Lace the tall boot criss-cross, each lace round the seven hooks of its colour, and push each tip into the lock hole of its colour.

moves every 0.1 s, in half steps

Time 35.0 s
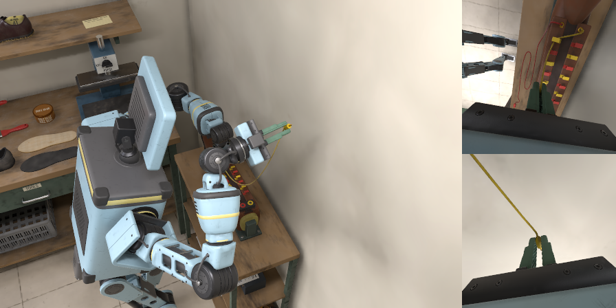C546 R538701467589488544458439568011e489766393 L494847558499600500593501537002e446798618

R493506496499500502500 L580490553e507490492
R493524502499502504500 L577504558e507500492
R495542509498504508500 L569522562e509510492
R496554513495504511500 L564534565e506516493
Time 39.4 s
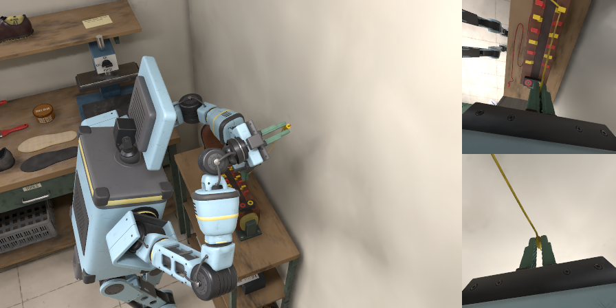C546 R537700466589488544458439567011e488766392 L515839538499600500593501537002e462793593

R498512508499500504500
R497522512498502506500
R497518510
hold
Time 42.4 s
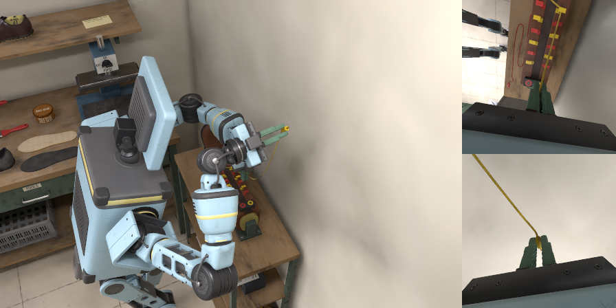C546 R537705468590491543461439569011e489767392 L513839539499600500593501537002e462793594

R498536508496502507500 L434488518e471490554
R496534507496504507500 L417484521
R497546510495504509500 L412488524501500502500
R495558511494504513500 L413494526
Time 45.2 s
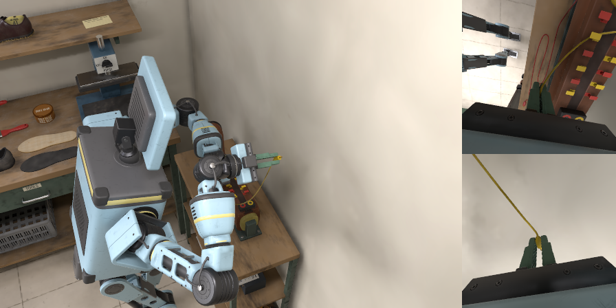C546 R535737473592516535480441578011e489771390 L486859535500600500593500537002e456807605

R504454487505498489500 L546432534e495456509
R503466490504498493500 L555450539e496464505
R502478494503498497500 L569466543e500478500
R502494499 L576480547e503488497
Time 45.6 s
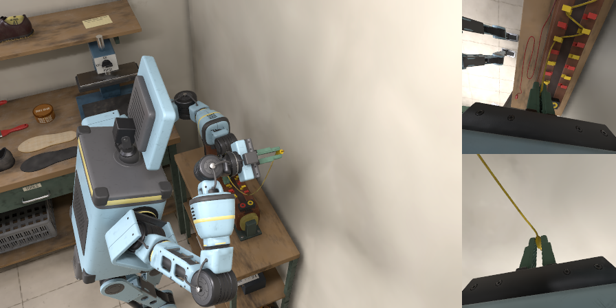C546 R535729471592510537476440576011e488771389 L499848543500600500593500537002e456799606

R501512502499500502500 L580492555e503494497
R498528506496502505500 L576506560e504500495
R495546509493504508500 L569522562e501510496
R494558513495504511500 L564536565499500498500e501516496
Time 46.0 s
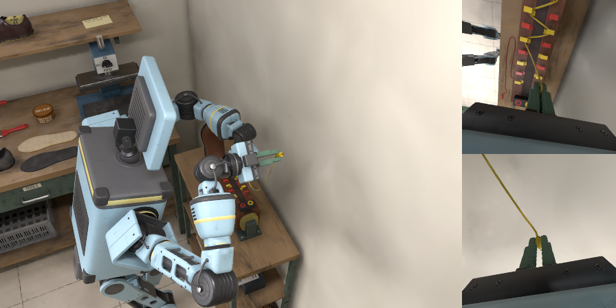C546 R535735472592514536479441578011e489772389 L515848556499600500593500537002e457799605

R495574517495504515500 L554550566
R495582517497504518500 L543560565
R493576517499504516500 L532574555
R494560513502504515500 L523580542
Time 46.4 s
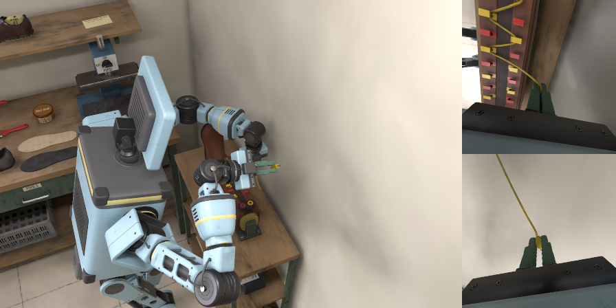C546 R534751476591525533488440579011e491774390 L525861570500600499593501537002e456806605

R495542509500504513500 L512582522
R496528505500502508500 L505576506
L503554488
L502528471e509508484
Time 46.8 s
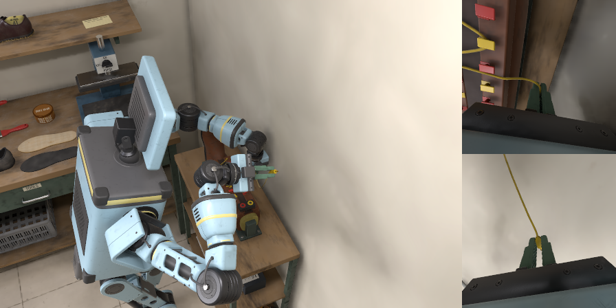C546 R533758477590531531493439579011e492775391 L527877572500600500593500537002e457814603

R501490496501500498500e493494496 L499508448
R502480494499498496500 L494500429
R502472494500498494500 L490494435
R502466492500498492500 L491484452
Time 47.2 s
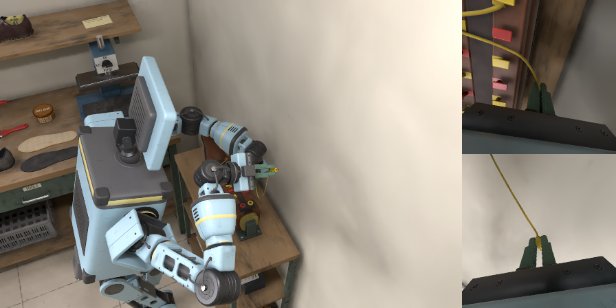C546 R534754476590528532491439579011e491774390 L526878559500600500593500537002e460814598

R504458493499498489500 L491462472
R505450491500498487500 L489438486
R503446488500496485500 L475430495e492460521
R504442487502496486500 L456436493
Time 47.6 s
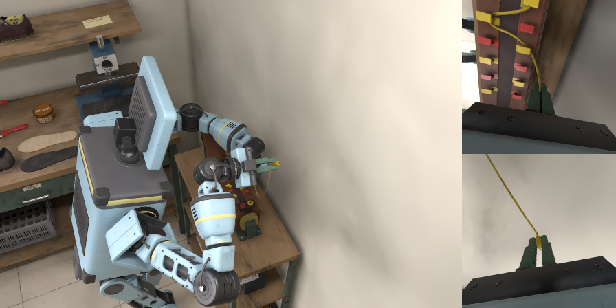C546 R534744474592520534484441579011e490773390 L522866555501600500593500537002e459809599

R507426483506496485500 L451452490
R509420484506494485500 L458476488501500502524
R505444489505496489500 L477490493
L492498498
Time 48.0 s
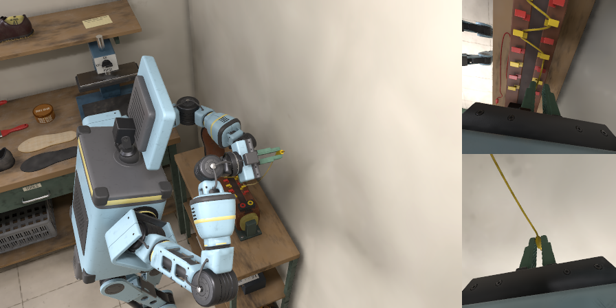C546 R536729471592510538476440576011e489771390 L514859553500600500593500537021e457805604

hold
R500500500 L501500496
L501498482
R501498498 L502494465
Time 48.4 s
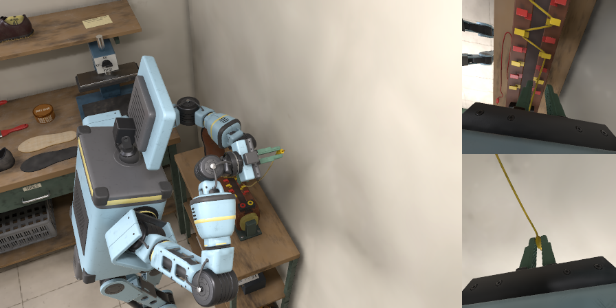C546 R536729471592509537475440576011e489771390 L514859551500600500593500537026e457805603

R501496496 L507482450
L511466443
L514454439
L514448437
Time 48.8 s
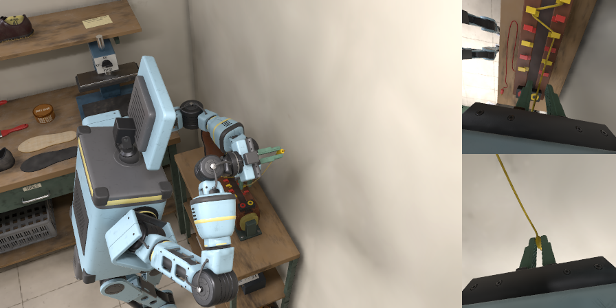C546 R536728471592510537475440576011e489771390 L516852539500600500593500537026e462802594

L516444438e520462446
Re493498494 L516446440
L512454451
L508466467
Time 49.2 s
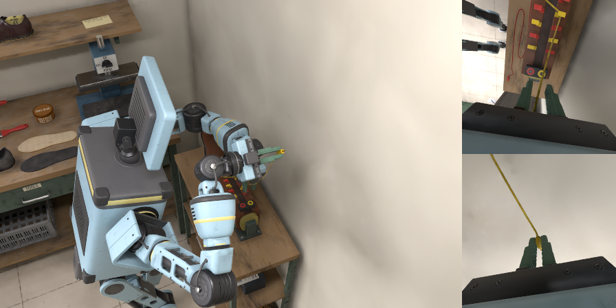C546 R536728470592509537475440576011e488771389 L519841527500600500593500537026e466795582

L505484485
L502496494
hold
L500500500500500500474
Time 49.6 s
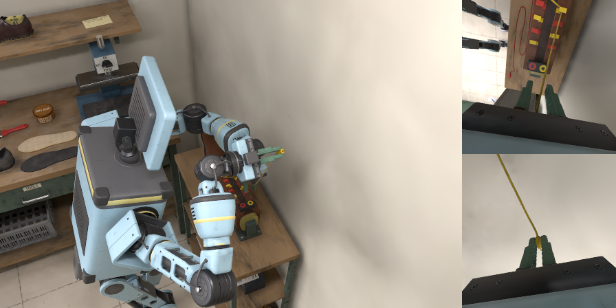C546 R536728471592509537475440576011e488771389 L520839524500600500593500537026e467794579

hold
hold
hold
R500502500
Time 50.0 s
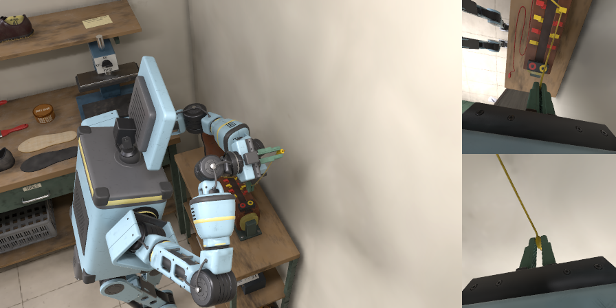C546 R536728471592509537475440576011e488771389 L520839524500600500593500537002e467794579

R498512506499500502500
R497522512497502503500
R497518510
hold
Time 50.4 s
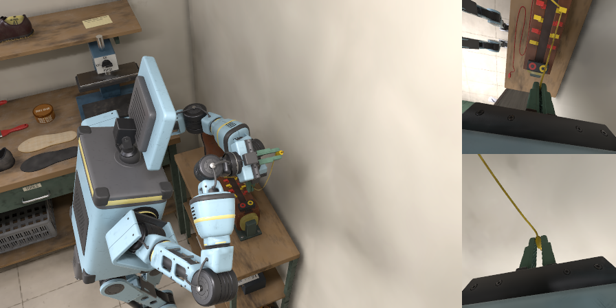C546 R535732472592511537477440577011e489771390 L520839525500600500593500537002e467794579

hold
L500500500
R500500500
hold
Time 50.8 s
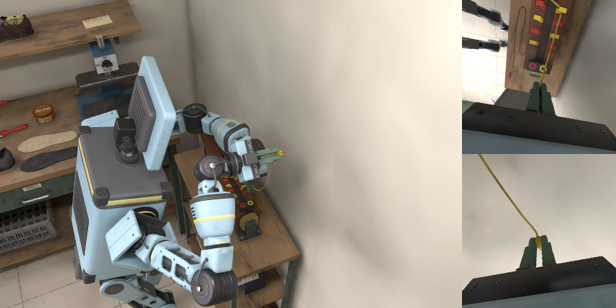C546 R535732472592511537477440577011e489771390 L520839525500600500593500537002e467794579

hold
hold
hold
hold
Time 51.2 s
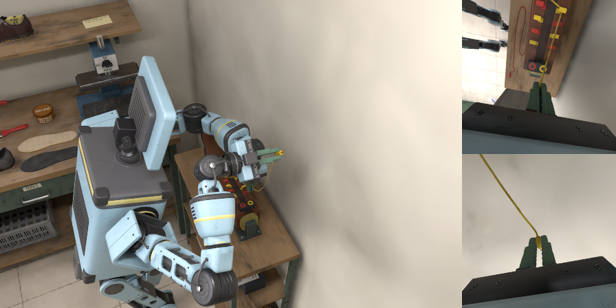C546 R535732472592511537477440577011e489771390 L520839525500600500593500537002e467794579

hold
R499514504499500504500 L481496507
R498530506498502508500 L458492515
R498536508498502508500 L435486522
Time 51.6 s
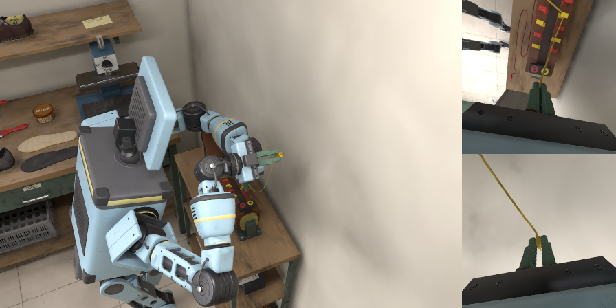C546 R535735473592514536479440577011e489771390 L516838526500600500593500537002e466794584

R498534508498502508500 L420480524
R496546507497504510500 L414482529
R495562511498504514500 L416492529e472496560
R495580517499504518500 L417512519e475504551
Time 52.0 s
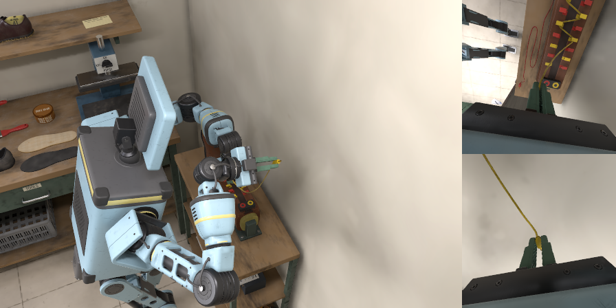C546 R534745475592522534485440579011e490773390 L498835532501600500593499537002e460794598

R492592519501506523500 L420532510
R492600521501506525500 L418548509
R490600520501506525500e512510508 L421554514
R490600520501506525500e512508510 L428562518
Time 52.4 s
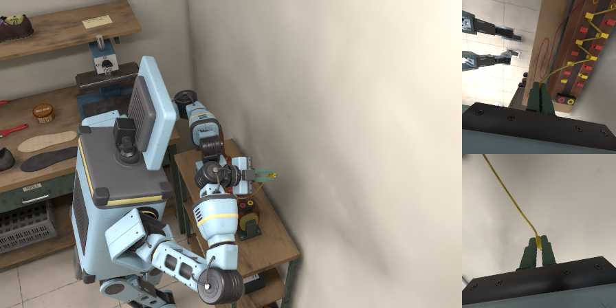C546 R533766479588537530499438578011e493775392 L480844535501600500593500537002e455799607

R490596518501508525500e516508517 L438570519
R493584517500506523500 L451578517
R494570513499506518500 L461586513
R495552509500504515500 L474588509
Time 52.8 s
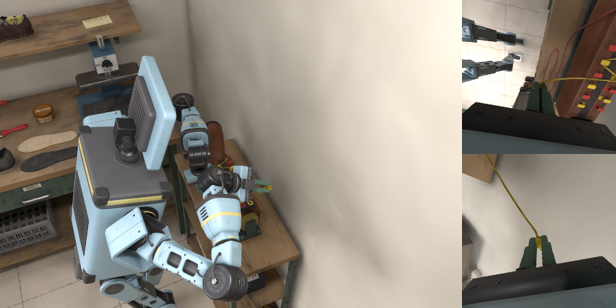C546 R531785483582551526514439578011e496778395 L469861538500600500593500537002e450809613

R496536507499502510500 L489586503
R499520502 L499564496
L510538486
R501494496501500498500 L529518465
